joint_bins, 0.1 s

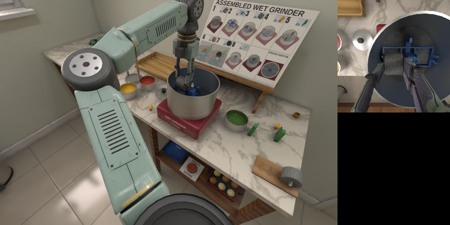R joints -52 110 83 80 71 101 -7, 780 90 996, 0 0 -100, -41 -91 0, 45. Torso joints 618. Base. Camera 234 19 1347, 67 17 -73, 24 -97 0

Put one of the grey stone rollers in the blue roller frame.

128 127 129 129 129 127 128 74 128 128 128 128
